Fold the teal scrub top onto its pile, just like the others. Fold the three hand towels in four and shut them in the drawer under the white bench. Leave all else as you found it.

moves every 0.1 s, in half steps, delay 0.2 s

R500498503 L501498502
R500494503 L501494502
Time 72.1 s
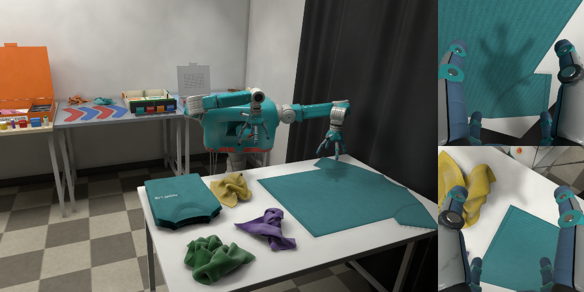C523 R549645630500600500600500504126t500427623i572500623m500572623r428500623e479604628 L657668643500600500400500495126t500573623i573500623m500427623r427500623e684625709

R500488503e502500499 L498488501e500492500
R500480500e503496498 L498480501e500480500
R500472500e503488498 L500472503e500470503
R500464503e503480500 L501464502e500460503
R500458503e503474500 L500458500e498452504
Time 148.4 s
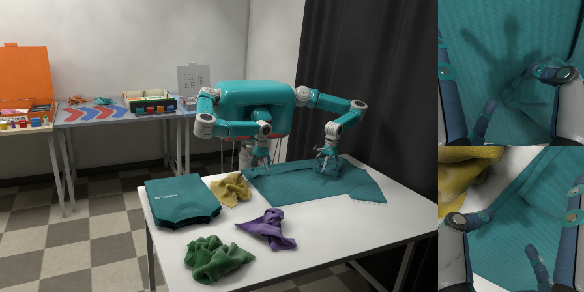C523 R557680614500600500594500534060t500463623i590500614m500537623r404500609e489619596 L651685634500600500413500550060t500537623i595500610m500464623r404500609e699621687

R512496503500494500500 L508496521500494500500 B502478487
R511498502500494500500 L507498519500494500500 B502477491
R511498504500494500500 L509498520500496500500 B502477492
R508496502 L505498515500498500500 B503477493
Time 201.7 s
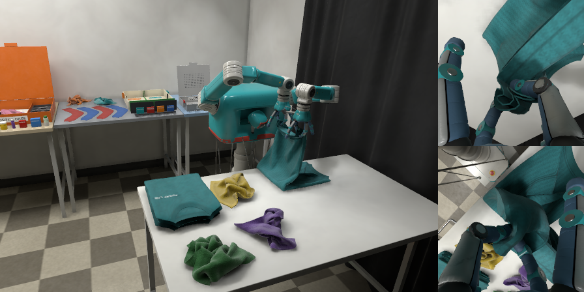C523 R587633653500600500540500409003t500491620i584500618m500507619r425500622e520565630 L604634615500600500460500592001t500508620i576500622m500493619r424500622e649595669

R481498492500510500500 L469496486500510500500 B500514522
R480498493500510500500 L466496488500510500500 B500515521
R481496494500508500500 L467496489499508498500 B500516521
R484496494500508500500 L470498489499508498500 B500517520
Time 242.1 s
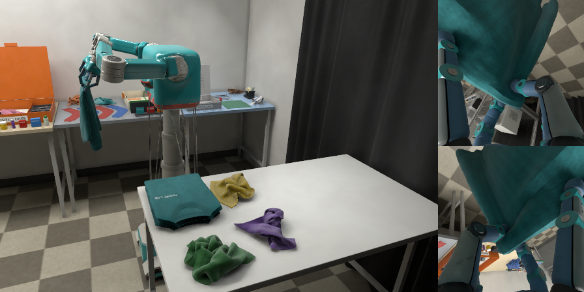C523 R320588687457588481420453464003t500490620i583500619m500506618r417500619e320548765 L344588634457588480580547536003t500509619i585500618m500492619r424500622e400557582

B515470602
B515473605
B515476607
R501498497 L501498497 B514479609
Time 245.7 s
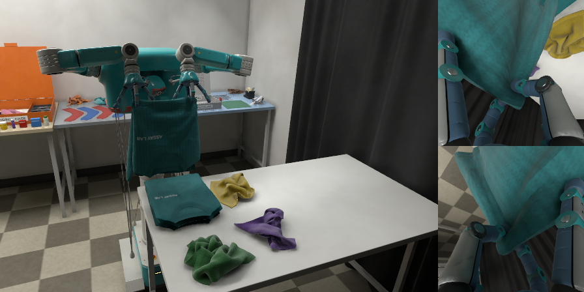C523 R423588561517588456533453418003t500490620i583500619m500506618r417500619e344548564 L477588582517588456468547582003t500509619i585500618m500492619r424500622e531557636

hold
B500500500 E498500
E483499
E456497
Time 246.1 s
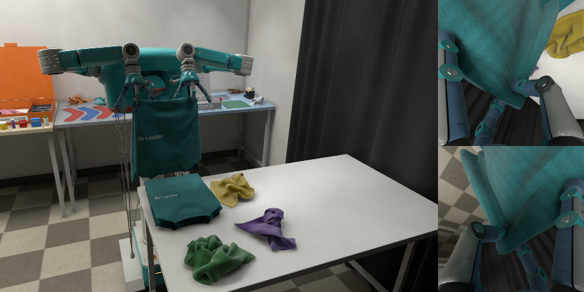C523 R422588561517588456533453418003t500490620i583500619m500506618r417500619e345548564 L477588583518588456467547582003t500509619i585500618m500492619r424500622e531557637

E425495
E407493
E408493
E432495
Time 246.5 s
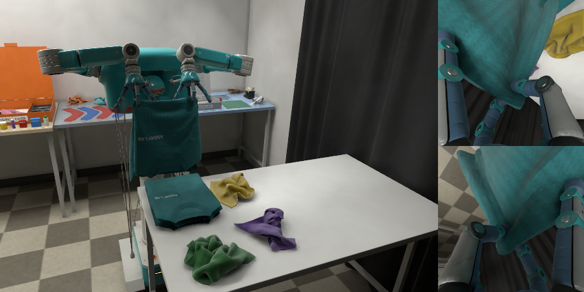C523 R422588561517588456533453418003t500490620i583500619m500506618r417500619e345548564 L477588583518588456467547582003t500509619i585500618m500492619r424500622e531557637

hold
hold
hold
hold
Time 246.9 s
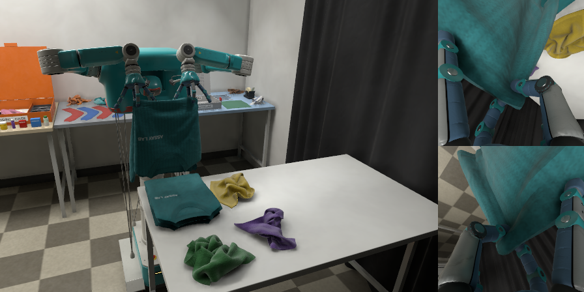C523 R423588561517588456533453418003t500490620i583500619m500506618r417500619e345548564 L477588582518588456467547582003t500509619i585500618m500492619r424500622e531557637

hold
hold
hold
hold
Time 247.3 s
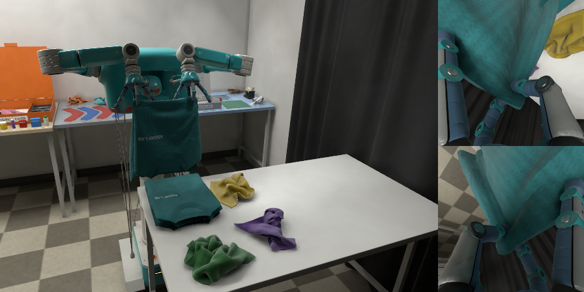C523 R423588561517588456533453418003t500490620i583500619m500506618r417500619e345548564 L477588583518588456467547582003t500509619i585500618m500492619r424500622e531557637

hold
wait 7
R505496498498500499500 L505496498498500499500
R512498492496500499500 L512496492
R521498485494500498500 L521498485496500499500
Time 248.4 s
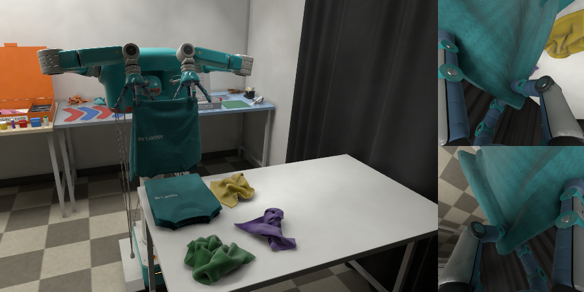C523 R423588561517588456533453418003t500490620i583500619m500506618r417500619e345548564 L477588582518588456468547582003t500509619i585500618m500492619r424500622e531557637

R527498480494500498500 L527498480494500498500
R532496474493500497500 L534498474493500497500
R533498470491500496500 L535498471491500496500
R535500466491500496500 L536500467489500496500m500523482
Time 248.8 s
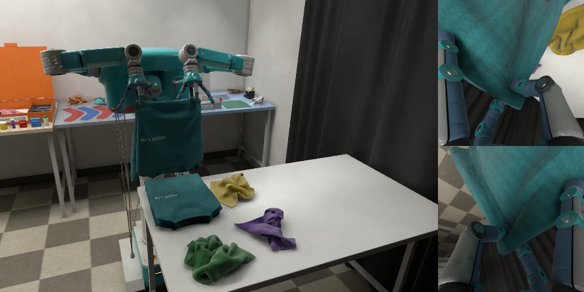C523 R428588557518586453532450420003t500490620i583500619m500506618r417500619e349548564 L482588578519586453468550580003t500509619i585500618m500492619r424500622e533558639

R535500464491500496500 L535500464491500496500
R532498463489500496500 L532500463491500496500
R530500462490500494500 L528500461491500496500
R524500460491500496500 L524498460491500496500
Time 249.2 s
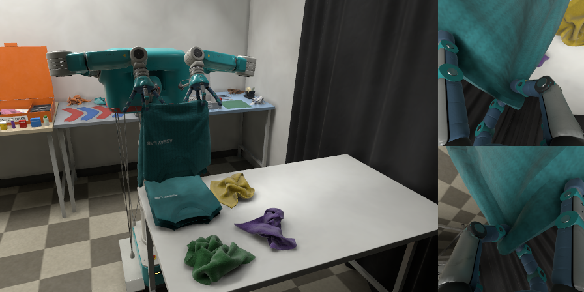C523 R436588548521582447530443424003t500490620i583500619m500506618r417500619e354550564 L491589569521582447470557576003t500508619i585500618m500492619r424500622e535559641

R521500457491498496500 L521498457491500496500
R519500456491498496500 L517500455491500496500
R517502455493500497500e508502501 L517502455493500497500
R517504455493500497500 L517504455493500497500
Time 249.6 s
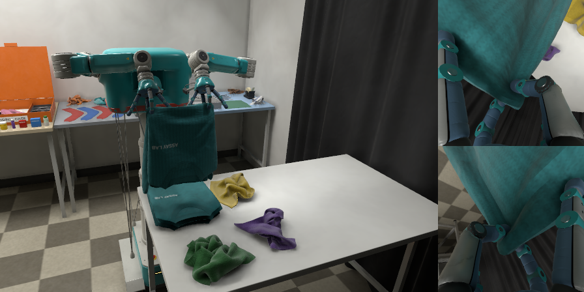C523 R441589538523578442529437428003t500490620i583500619m500506618r417500619e357552564 L496589560523578442472563572003t500508619i585500618m500492619r424500622e534561640

R517502455493500497500 L517504455492500499500
R517504455493500497500 L517504457492500499500
R517504455493500497500 L517504455493498497500e488500487
R517506457493500495500 L517506455493500497500
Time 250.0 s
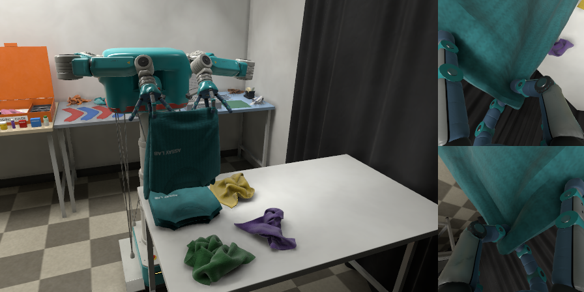C523 R445590529524575438528434431003t500490620i583500619m500506618r417500619e361553565 L499590550524575438472566569003t500508619i585500618m500492619r424500622e532563638

R517506455493500495500 L517504455493500497500
R519506456493500497500 L517506457493500497500
R519506458493500497500 L517506457493500497500
R514506463493500497500 L515506461493500497500
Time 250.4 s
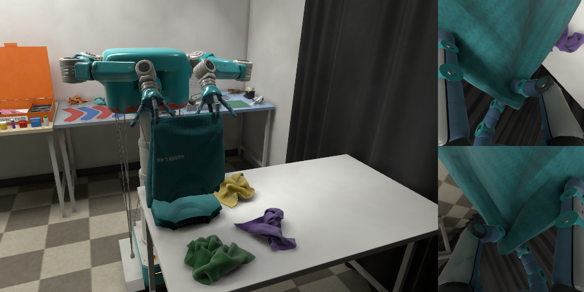C523 R449592518526571435526430434003t500490620i583500619m500506618r417500619e365556565 L503592540526571435474570566003t500508619i585500618m500492619r424500622e529564635

R510504468493500497500 L511506466494500498500
R509502476 L508504475496500499500
R508500484 L506500485496500499500
R505498493498500499500 L504496495
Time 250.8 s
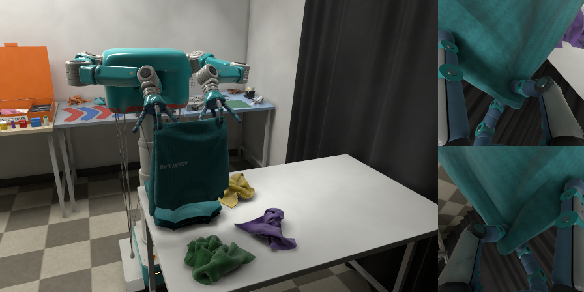C523 R452594510527568431525426437003t500490620i583500619m500506618r417500619e369559566 L507594532527568432475573563003t500508619i585500618m500492619r424500622e525565632

R500496500
hold
hold
L499498502
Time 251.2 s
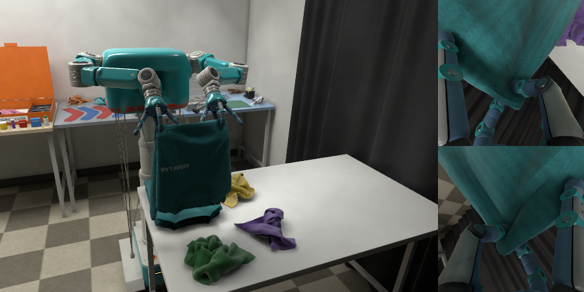C523 R453595508527567431525426438003t500490620i583500619m500506618r417500619e370559566 L508595530527567431476574562003t500508619i585500618m500492619r424500622e525566631

hold
hold
hold
hold
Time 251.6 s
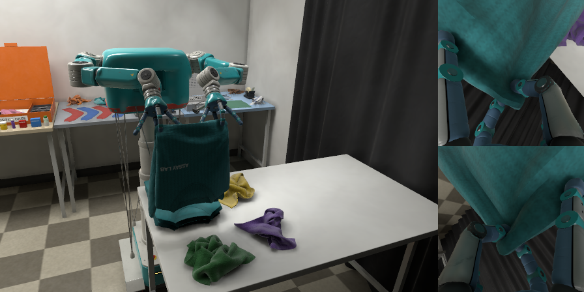C523 R453595508527567431525426438003t500490620i583500619m500506618r417500619e370559566 L508595530527567431475574562003t500508619i585500618m500492619r424500622e525566631

hold
hold
hold
hold
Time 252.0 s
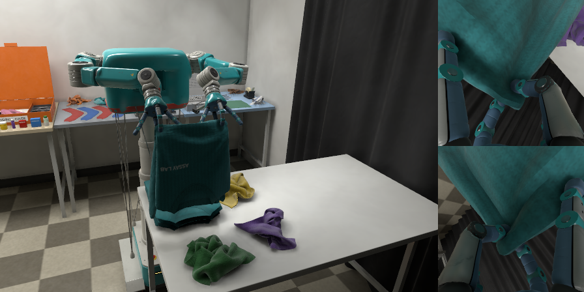C523 R453595508527567431525426438003t500490620i583500619m500506618r417500619e370559566 L508595530527567431475574562003t500508619i585500618m500492619r424500622e525566631

R499494504
hold
hold
hold
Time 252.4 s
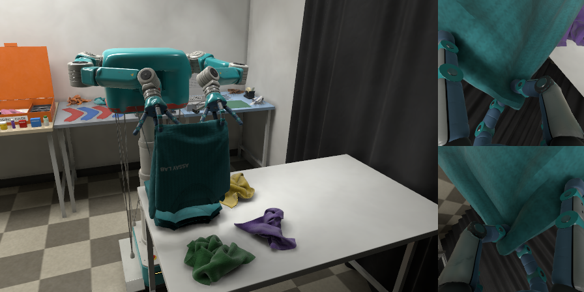C523 R453595508527567431525426438003t500490620i583500619m500506618r417500619e369559566 L508595530527567431475574562003t500508619i585500618m500492619r424500622e525566631

hold
hold
hold
hold
